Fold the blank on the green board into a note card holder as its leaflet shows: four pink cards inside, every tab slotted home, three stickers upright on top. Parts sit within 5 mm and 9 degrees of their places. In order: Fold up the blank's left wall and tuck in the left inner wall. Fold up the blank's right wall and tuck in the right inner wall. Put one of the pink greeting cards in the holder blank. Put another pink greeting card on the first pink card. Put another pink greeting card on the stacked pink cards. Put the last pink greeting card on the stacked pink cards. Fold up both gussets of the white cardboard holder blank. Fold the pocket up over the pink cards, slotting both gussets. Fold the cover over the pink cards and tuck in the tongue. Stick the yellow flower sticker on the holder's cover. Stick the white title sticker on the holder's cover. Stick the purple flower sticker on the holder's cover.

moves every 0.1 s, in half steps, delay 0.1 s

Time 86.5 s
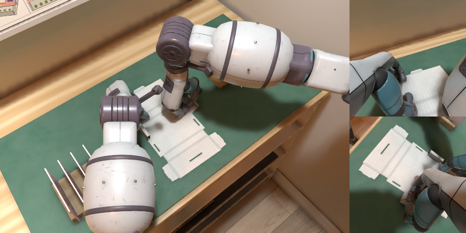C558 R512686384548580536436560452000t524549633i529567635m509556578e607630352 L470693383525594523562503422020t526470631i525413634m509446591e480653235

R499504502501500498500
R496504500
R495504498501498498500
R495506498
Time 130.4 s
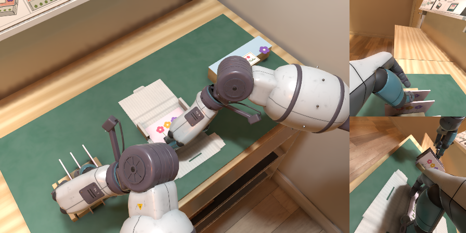C558 R503689351483596520420498440035t521520639i523596641m509554593e639650332 L441667315456576547572498570002t522458653i524425654m508446592e502671205

L499518502t500501500i500499500m500500501
L501510503
Rt501499502 L501504503i500498501
Lt499503501
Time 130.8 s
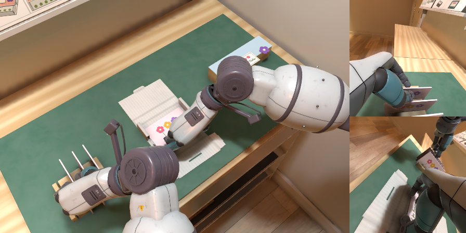C558 R503689351483596520420498440035t521520639i523596641m509554593e639650332 L441670315456576548572497570000t522456652i524425654m508446593e504672204

Lt499502501
Lt499498501i500503500
Lt499497500i500505500
Lt499496500i500505500
Lt499496500i500505500
Lt500496500i501506500
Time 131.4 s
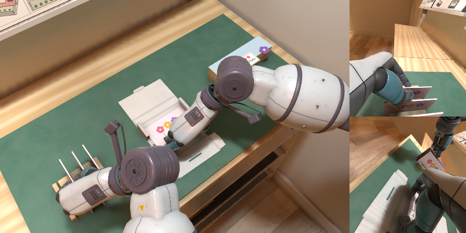C558 R503689351483596520420498441035t521520640i523596641m509554593e639650332 L442670315456576548572497570000t522454653i524428655m508446593e504672204

Ri500500501 Lt500496500i500501500
Lt501499499i501504498
Lt501494497i502509496m500500497
Lt501489496i502515495m500501496
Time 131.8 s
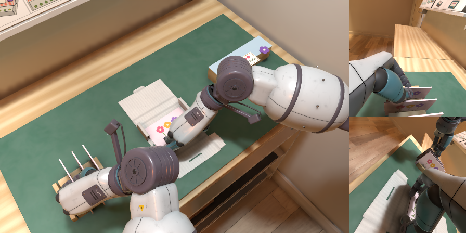C558 R503689351483596520420498441035t521520640i523596642m509554593e639650332 L441670315456576548572498570000t521451653i524430656m508446593e504672204

Ri500501500 Lt501488496i502514495
L499496502m500500496
Rt501499501 L499462502m500500496e484494511
L501420503m500500496e475488526
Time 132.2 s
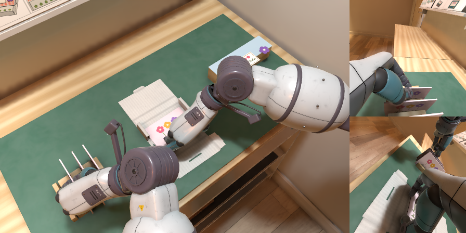C558 R503689351483596520420498440035t521520640i523596642m509554593e639650332 L441670315456576547572498570000t521450652i525432655m508446589e504672204

Rt501498501i500501500 L501400503m500500496e472484538
L503402503e473484545
L518418514m500500496e481484553
L536438531499502497500e499488561
